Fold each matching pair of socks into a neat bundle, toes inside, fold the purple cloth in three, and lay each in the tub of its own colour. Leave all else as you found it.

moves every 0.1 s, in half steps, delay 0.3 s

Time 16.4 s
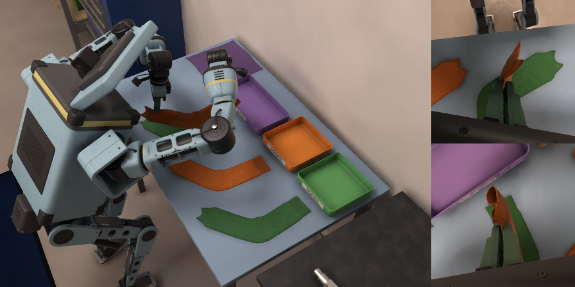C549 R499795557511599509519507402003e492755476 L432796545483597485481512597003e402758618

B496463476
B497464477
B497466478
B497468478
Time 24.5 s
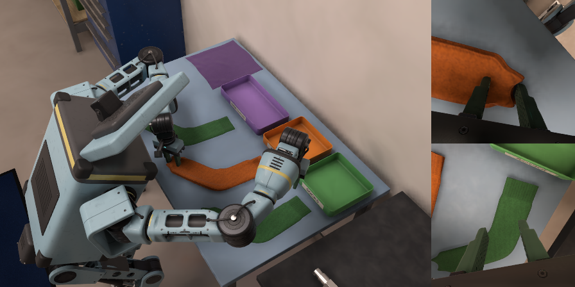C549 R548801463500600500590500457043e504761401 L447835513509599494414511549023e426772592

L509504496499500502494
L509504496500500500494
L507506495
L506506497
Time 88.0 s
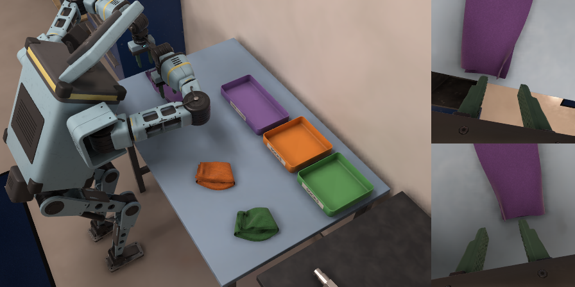C549 R437819595500600500587500550044e472773527 L407819647500600500413500450044e338757682

R503552515505504491500e497516510 L513550496504504493500
R503560515505502491500e498520508 L512558495505504491500e512520504
R503556511504502493500e498524504 L506554497504502493500e506516501
R501544503 L503542499503500495500
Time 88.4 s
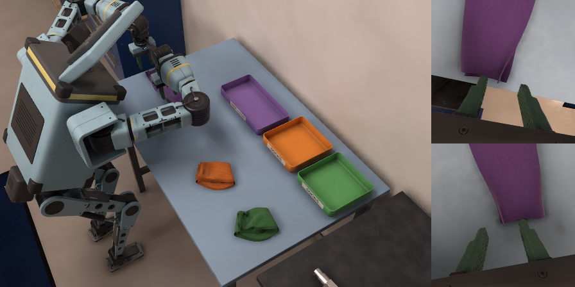C549 R437825597503600502587496549044e472775528 L408825647503600501413503452044e339759682

R500534500 L500532500
R500516500 L500516500
R500506500
hold
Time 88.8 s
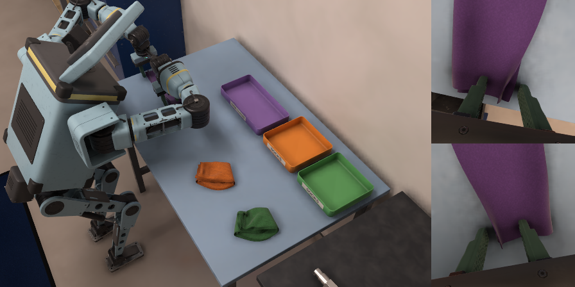C549 R438835598506600503588493548044e471779529 L409835646507600504413508452044e340763682

hold
R505506503500500500489 L504506502500500500489
R509506505500500500478 L509506505500500500478
R514504507 L512506506
R512506506500500500490 L512506506500500500490
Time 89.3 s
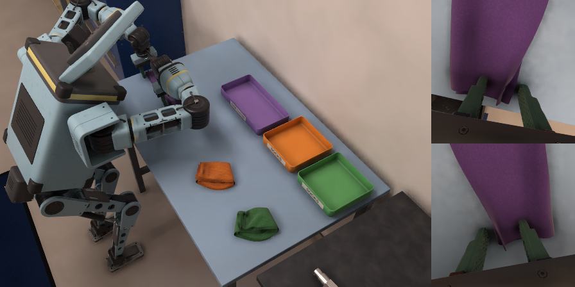C549 R438835598506600503588493548043e471779529 L409835646507600504413508452045e340763682

R511504506500500500490 L510506507500500500490
R509506505500500500493 L510506507500500500490
R512506506500500500494 L510506507499500502493
R513506505500500500495 L510506507499500502494
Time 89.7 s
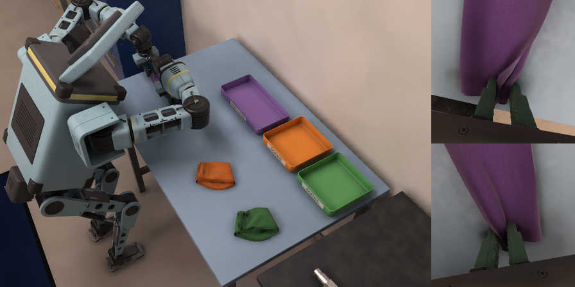C549 R440835599507600504588493548013e471779529 L412835647507600504412508452014e342763682

R510506503499500502495
R504506500499500502495
R503506499
hold
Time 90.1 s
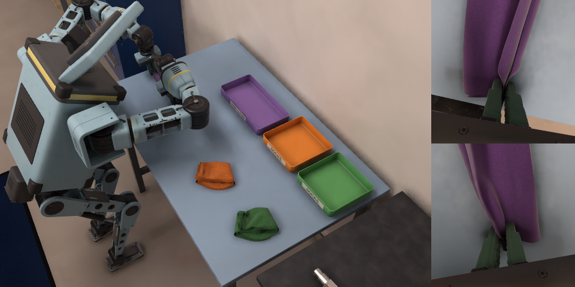C549 R442835600506600504588493548010e471780529 L414834648507600504412508453007e343763682

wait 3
R504500500 L502504505
R512478504502500496500 L509482509502498496500
R522450509504498493500 L520458513505496494490
R530426516506496489500 L527434517506496492500
R538418518506496488500e500446500 L534422518507496490500e504462493
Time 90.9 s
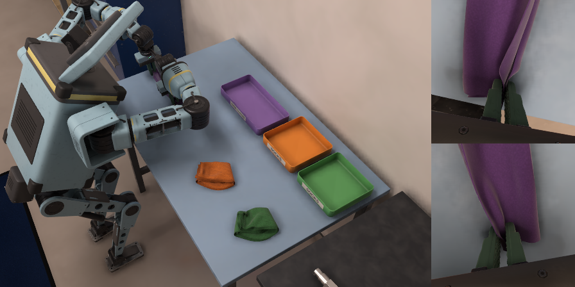C549 R442835600506600504587493548009e472779528 L414834649507600504412508452005e343762682

R545420521506496488500 L543424522508496489500e511458488
R556426522506496489500 L552430522508494489500
R570440516507494490500 L563442517506494488500
R583452509508494489500 L574452509508496489500
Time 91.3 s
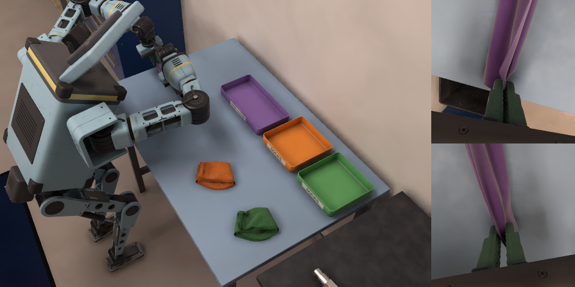C549 R448821604513599508586485549009e472771528 L419821652513599508414515451004e343757681

R589466501507496486500 L580462501508496489500
R591472498506496488500 L583468496508496489500
R587478498506496488500e507488474 L578476493506496488500
R579482496506498489500 L571482494506496489500
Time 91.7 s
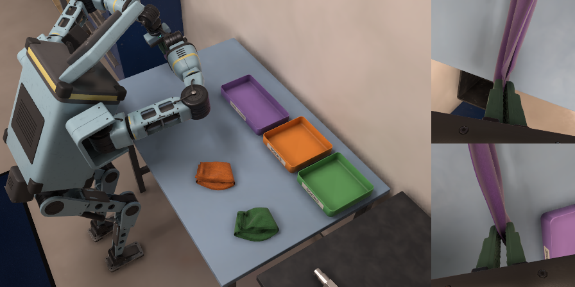C549 R465806607521597515581474552009e472764524 L435807655522597515418526449004e353751676

R567486497505498491500 L561486496506496492500
R554488496504498493500 L547490495505496494500
R531494496503498495500 L529494497503498495500
R510498498
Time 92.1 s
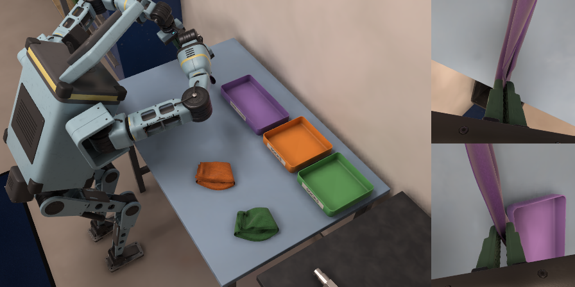C549 R483802607528594520578466553009e474762520 L452802653528594519422534447004e365749669

hold
hold
hold
B500499500
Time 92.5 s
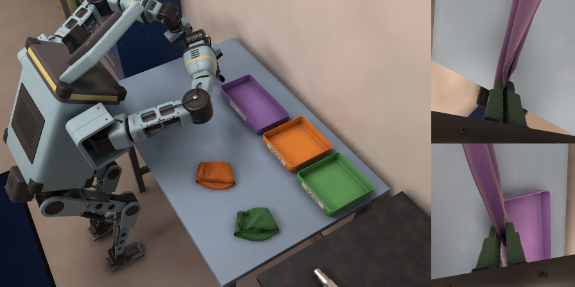C549 R489800607530593522576463553009e474762519 L457800653531593521424537447004e367749668

B500494499
B499488497
B499483496
B499478495
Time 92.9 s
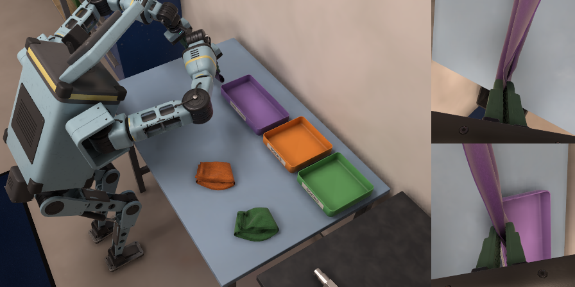C549 R489801606531593522576463553009e475762518 L457801652531593521424537447004e368749667

B499474494
B499471493
B498468493
B498465492
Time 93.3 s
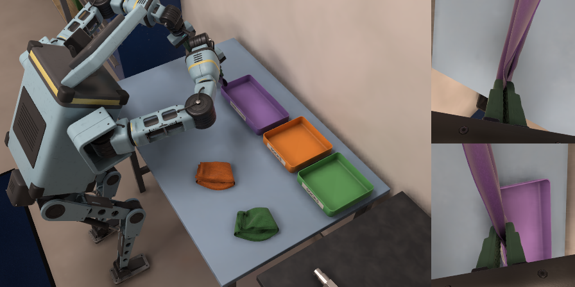C549 R494801597531593521577463552009e479762508 L463801644531593521423537448004e375749659

R501500498 B498464492
B498465492
B498466492
B499467492
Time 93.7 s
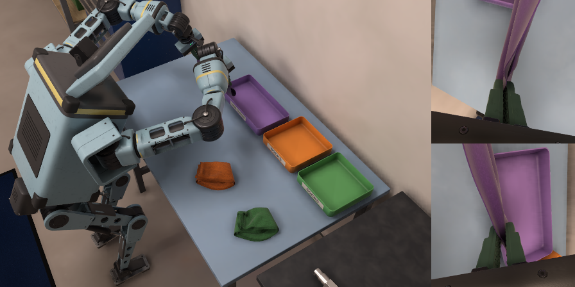C549 R503801581531593521578463550009e486762492 L473801629531593520422537450004e385749645

B499469493
B499471494
B498475495
B499480495
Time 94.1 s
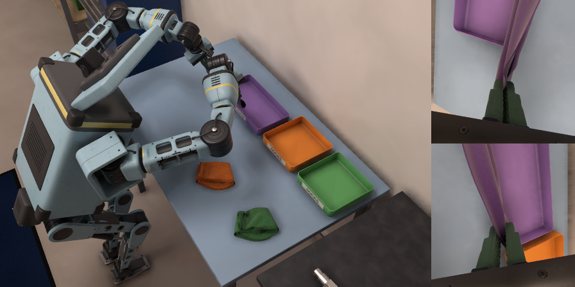C549 R512801565532593520579463548009e493762476 L483801612532593519421537452004e395749631

B499485496
B500491498
B500496499
hold
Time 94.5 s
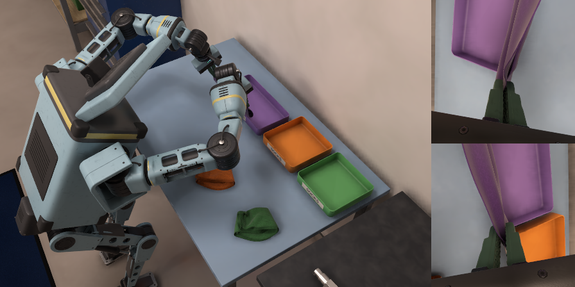C549 R518801553532593519580463547009e497762466 L489800601532593519420537453004e402749623

hold
hold
hold
R528502515501500498500 L527500517501500498500
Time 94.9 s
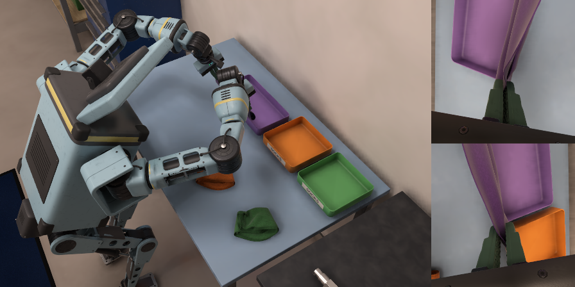C549 R519801551532593519580463547009e497762465 L490801600532593519420537453004e402749622

R557502534502500496500 L557502534502500496500
R574506543502500496500 L574504545502500496500
R580506546503500495500 L579506548505500496500
R581510544504500493500 L579510548505500494500
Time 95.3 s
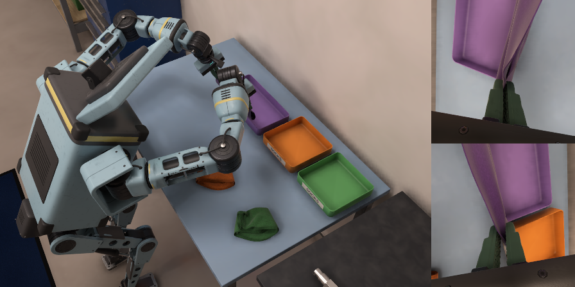C549 R523801554533592520580462547009e496763469 L494800602533593519420538453004e406751620

R579520543504500493500 L577518547505500494500
R570538539504500493500 L568534542504500493500
R558552532501502494500 L556550536504500493500
R543552525501502494500 L542554527505500496500
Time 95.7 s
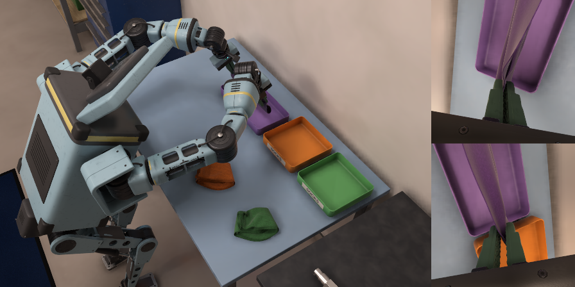C549 R540803563535591521579459546009e492765483 L511802612535591520421541454004e417757610

R528548515 L527550518504500497500
R503544499499500502500 L502544501502500501500
R480540487496500507500e513512480 L479538489497500505500
R470536480495500509500 L468536483494500511500
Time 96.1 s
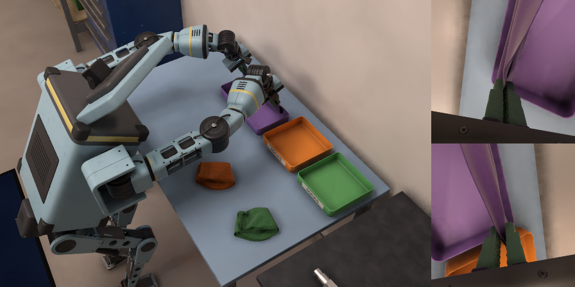C549 R550813570538590522578456545009e487771494 L522813618538590522422544455004e425766601

R468536479494500511500 L465536482494500512500
R468538479494500512500 L465538480494500511500
R465538480492500511500 L466538482493500510500
R469534482493500510500 L470534484493500510500
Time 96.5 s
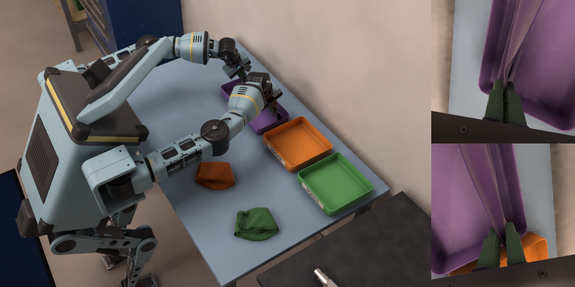C549 R546822567534592520579461546009e490774489 L518821616533592520420539454004e422768605

R475528483495500509516 L473528486495500509523
R486516488 L485518490
L496506495499500502500
hold
